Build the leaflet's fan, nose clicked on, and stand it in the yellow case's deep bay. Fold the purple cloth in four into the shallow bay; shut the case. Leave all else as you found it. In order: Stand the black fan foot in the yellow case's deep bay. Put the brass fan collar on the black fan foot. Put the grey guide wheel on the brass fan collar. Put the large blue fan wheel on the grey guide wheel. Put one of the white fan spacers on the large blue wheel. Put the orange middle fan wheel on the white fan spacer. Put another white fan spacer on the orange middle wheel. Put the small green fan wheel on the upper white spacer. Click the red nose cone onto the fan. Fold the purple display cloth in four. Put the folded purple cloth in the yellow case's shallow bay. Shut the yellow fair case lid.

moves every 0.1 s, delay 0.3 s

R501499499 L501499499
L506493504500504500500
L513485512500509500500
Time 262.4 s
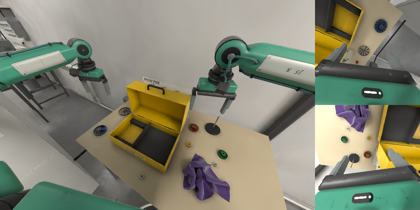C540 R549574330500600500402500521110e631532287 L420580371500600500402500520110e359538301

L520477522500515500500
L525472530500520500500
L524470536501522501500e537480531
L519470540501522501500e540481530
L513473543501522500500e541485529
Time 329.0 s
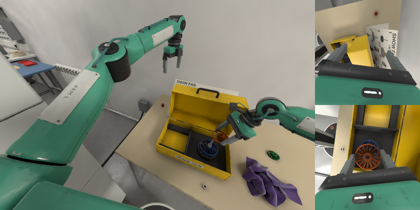C540 R572611323454589505512500599069e657561247 L521562408500600500573500569110e463528336

R496507499
R498507499
R499507499
hold
hold
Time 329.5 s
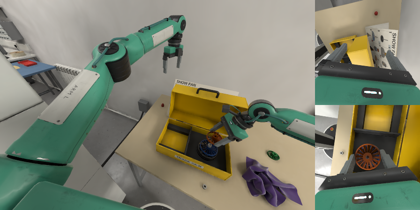C540 R568615323454588506512500599069e656563251 L521562407500600500573500569110e463527337

hold
R499511499e498501504
R499523499
R499526500
R499523500
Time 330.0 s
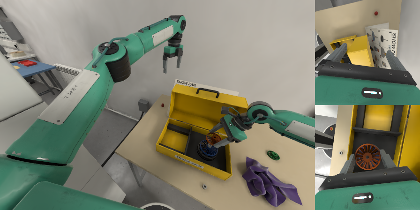C540 R568617323454588506512500599069e656563251 L521562407500600500573500569110e463527337

R499518499
R499512499
R499505499
hold
hold
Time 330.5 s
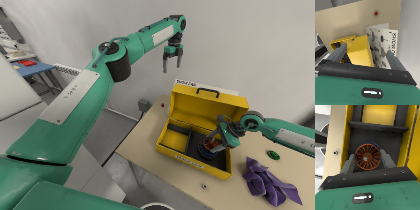C540 R568629323454588505512500599069e655567252 L521562407500600500573500569110e463527336

hold
R499503499500500500517
hold
hold
R499499500500500499500
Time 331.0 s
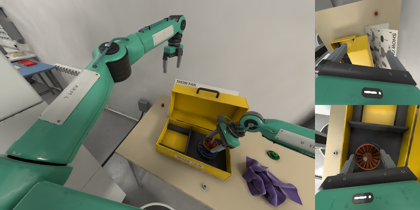C540 R568629323453588506512500599069e655567252 L521562408500600500573500569110e464528337

R500496499
R504485498
R506475496500501500490
R491474491500502500500
R472479486500504500489
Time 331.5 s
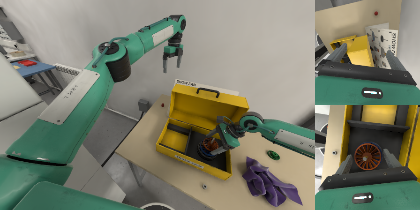C540 R568629323454589505512500599086e655567252 L521562407500600500573500569110e464527336

R457489484500505500500e493496520
R451500484500505500490e489498529
R449506484500505500500
R450509484500505500491
R451511484501505500500
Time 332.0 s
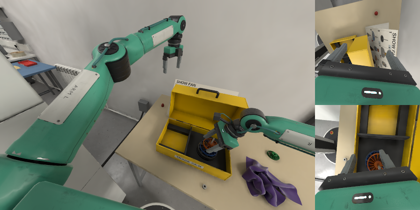C540 R556620317454588509519500598056e655565254 L521562408500600500573500569110e463528337

R452515484500505500492
R453520485500505501500
R455524487500506501500
R458528487500506500500e466528534
R462531488501505500500e467529528
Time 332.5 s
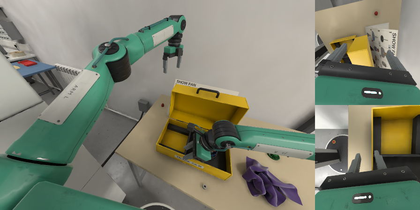C540 R529627309455589513528500596038e644568274 L521562407500600500573500569110e464527336

R470527491501504500500e473529518
R479521493500503500500e481525510
R489511496e491513504
Re498503501
R500499499
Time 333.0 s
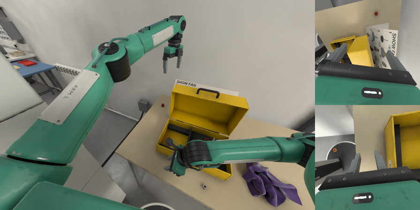C540 R510642303457589517536500593038e627584291 L521562407500600500573500569110e464528336

hold
hold
hold
R500500499
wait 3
B500497495
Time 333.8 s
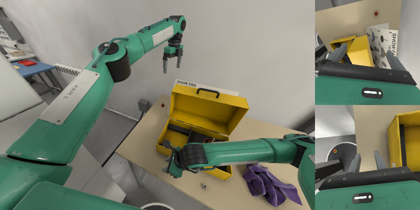C540 R508644303457588517537500593038e624588292 L521562407500600500573500569110e464528336

B498487482
B496473465
B495462451
B494457443
B493457443
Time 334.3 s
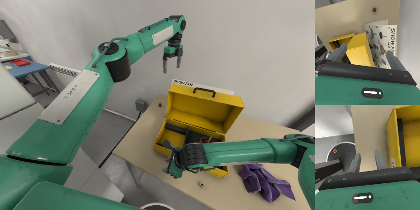C540 R509644302457589517537500593038e624588293 L522562407501600500573499569110e463527336

B494463450
B496474464
B498488482
hold
hold
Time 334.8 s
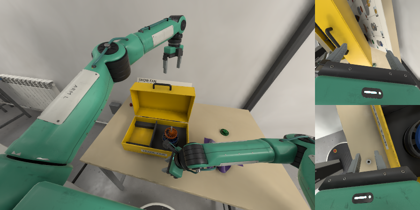C540 R507644303456588517537500593038e620588295 L521562407499600500573500569110e458527337

hold
hold
hold
hold
hold
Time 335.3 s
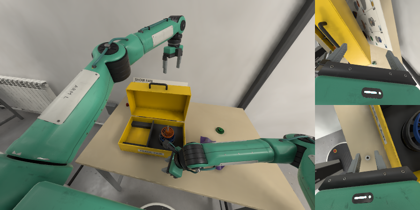C540 R509644303457589517537500593038e625588292 L521562407500600500573500569110e464528336

R498509498
R498519496
R498523496
R499523497
R499519499
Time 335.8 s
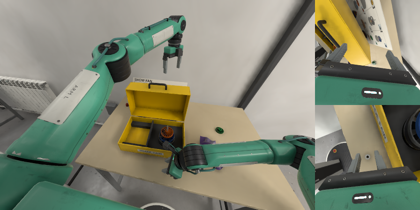C540 R508647302457589517537500593038e625589291 L521562407500600500573500569110e464528336

R499512499
R499505499 L499499498
hold
R499502499500500500462
hold
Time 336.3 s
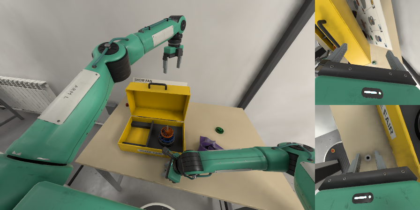C540 R508657302456588517537500593038e623596289 L521562407500600500573500569110e464528336

hold
hold
hold
hold
R500489500e500491504
R500476501e501482508
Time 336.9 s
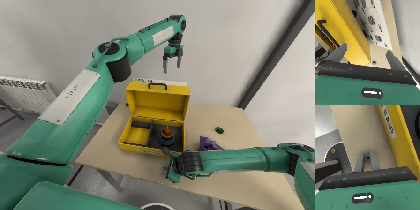C540 R508657302456588517536500593017e624596289 L521562407500600500573500569110e464528337

R500465506e502475509
R502459512e504471508
R506460520e507469505
R508463527e508468503
R509464532
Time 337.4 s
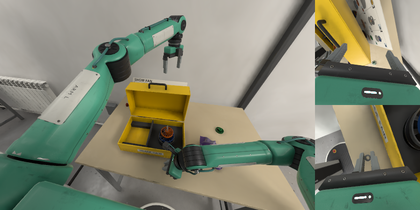C540 R508646304456588517537500593017e624590291 L521562407500600500573500569110e464528336

R510465534
R510466534
R510467534
R508468536
R505471536500501500500
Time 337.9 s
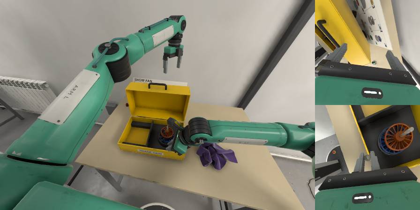C540 R514626321456588517537500593017e628573293 L521562407500600500573500569110e464528336

R502479530e493486507
R500486523e494490506
R499493512e495499504
R499498503e497502502
hold
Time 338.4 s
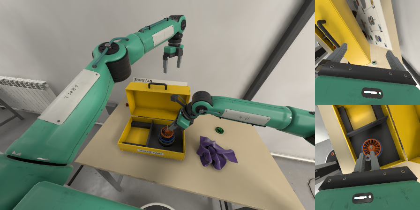C540 R517611339456588517538501593017e627563294 L521562407500600500573500569110e464527336

R499499499
R498499500
R491500503
R484502506
R486505505
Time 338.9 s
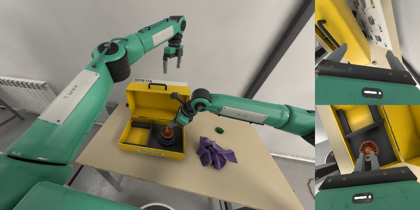C540 R517611341456588517538500593017e626563295 L521562407500600500573500569110e463528336

R491507502
R496507500
R498507499
R499507499
R499506499
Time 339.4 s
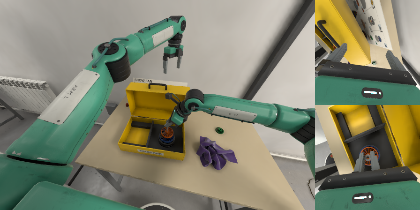C540 R512613344457588517538500593017e622564299 L521562407500600500573500569110e464528336

R500504499
hold
hold
hold
hold
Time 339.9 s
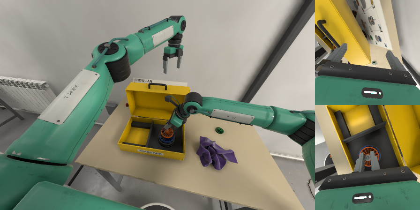C540 R512617344456588517538500593017e621567299 L521562407500600500573500569110e463528336

hold
R500498499
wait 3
R499508499
R499516499
R500517499
R500514499
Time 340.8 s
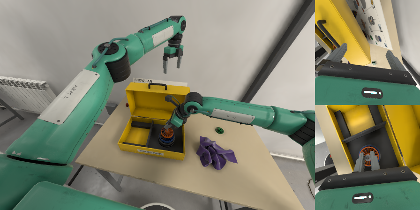C540 R512617344456588517538500593017e622567299 L521562407500600500573500569110e463528336

R500511499
R499509499
hold
hold
hold
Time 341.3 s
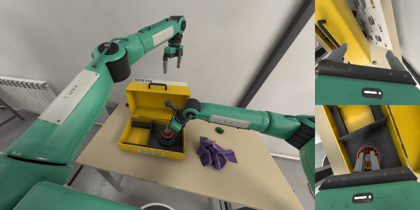C540 R512625344456588517538500593017e622571299 L521562407500600500573500569110e463528336

R499501499500500500515
hold
hold
R499499499
R501497499
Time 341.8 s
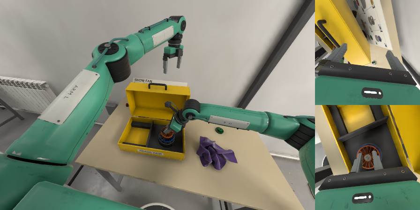C540 R512626344456588517538500593032e622572298 L521562407500600500573500569110e463528336

R506486496
R513475495501499499505
R526478498501495499500e519486486
R538488503500490500508
R546502508499486500500
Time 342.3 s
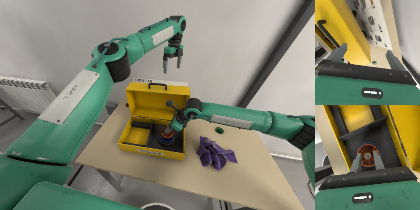C540 R514622343456588518537500593032e623571297 L521562407500600500573500569110e463528336

R548512513500484500507
R548516515500484500500
R547516515500485500507
R547516515500486500500
R547516515500486500507
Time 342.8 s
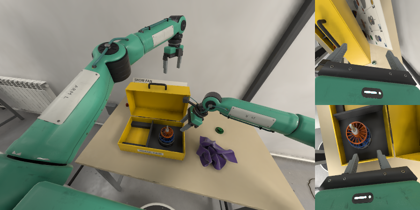C540 R536621347454588508516499599052e634569287 L521562407500600500573500569110e463528336

R548515515500487499500
R548515515500487499507
R548515514500488499500e499502501
R549514513500489500500
R549514512501490500500
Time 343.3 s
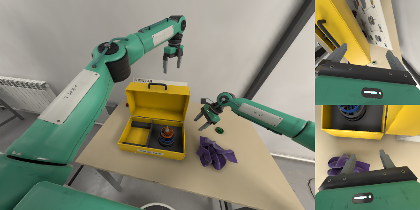C540 R564630356453588495490500599073e639574280 L521562407500600500573500569110e463528336

R549515511501490499500
R549515510500491499500
R548515509500492499500
R540513507500494499500
R529510504500496499500
